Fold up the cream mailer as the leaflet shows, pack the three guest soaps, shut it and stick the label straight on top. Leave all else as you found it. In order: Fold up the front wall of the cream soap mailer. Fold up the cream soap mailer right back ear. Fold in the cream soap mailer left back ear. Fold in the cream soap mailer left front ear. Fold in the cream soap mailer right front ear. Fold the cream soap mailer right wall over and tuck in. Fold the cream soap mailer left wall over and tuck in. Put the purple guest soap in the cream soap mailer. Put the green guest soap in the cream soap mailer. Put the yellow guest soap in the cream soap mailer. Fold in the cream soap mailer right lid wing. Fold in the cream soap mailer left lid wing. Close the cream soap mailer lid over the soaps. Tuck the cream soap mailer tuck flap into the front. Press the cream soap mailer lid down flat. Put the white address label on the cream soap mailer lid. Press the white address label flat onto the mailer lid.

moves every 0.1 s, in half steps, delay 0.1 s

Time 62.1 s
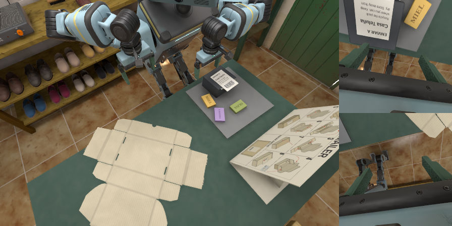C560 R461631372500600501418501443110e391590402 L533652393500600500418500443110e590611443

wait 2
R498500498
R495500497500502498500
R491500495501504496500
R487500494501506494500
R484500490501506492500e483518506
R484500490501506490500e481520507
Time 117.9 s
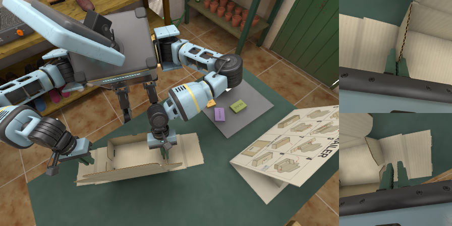C560 R406662293518598489403516483010e326615328 L483680301507589455401500484002e546619362

R420546493518498483496e425544539
R422552491516498482500
R422554491516498482495
R424554488516498482500
R442542490512500486500
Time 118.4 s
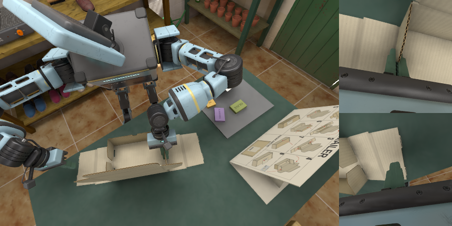C560 R387674292533594502407533484000e310626337 L483680301507589455401500484002e546619362

R473520494
R495506497502500500500
hold
hold
R504508497 L504532497501498506500
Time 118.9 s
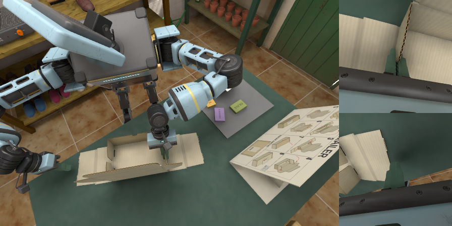C560 R381678291537593506408538486000e305630341 L483680301507589455401500484002e546619362

R506514497 L504530497500498512500
R508516497 L504528497498500516500
R506516499 L504526497498500516500
R506516499 L502526498500500512500
R506516499 L502526498501500508500
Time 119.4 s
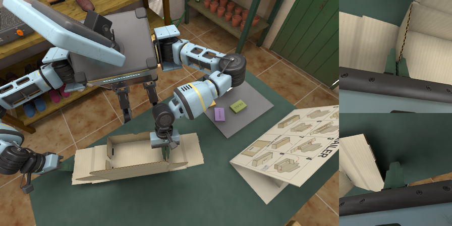C560 R382681292537593506408538486000e306632340 L483680301497588454402488484002e550622365

R518510499
R529504502e511490490
R531496502500500502500
R526486500501500504500
R526474500499500506500 L502526498501500496500
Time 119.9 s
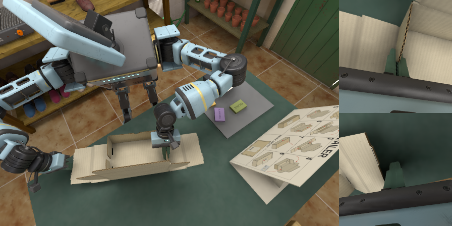C560 R388681293536593506408536486000e309630337 L483680301496588453402486484002e551622366

R529464502499500508500 L502528498503500490500
R533456504499498508500 L502530498502500488500
R528452500497500508511 L502532498503500490500
R523448493489502510500 L502532498503500490500
R526446484483500508528e523464491 L504534497503500490500
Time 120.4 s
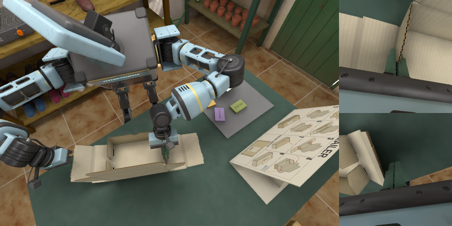C560 R395669293528596502405528484011e315623333 L483680301504589455401496484002e547620363

R530448482479500507500e525460492 L504534497503500492500
R534452483477502507521
R539458489475502508500
R543464492475502508521
R548470493477504507500
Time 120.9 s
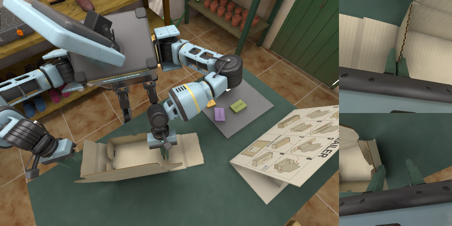C560 R403657290522596483404519480053e321615331 L483680301507589455401500484002e546620362

R550478495477504507515
R552486495477504507500
R554492497478504505500e547492477
R556500498478504505500e551504473
R559508500480504505500
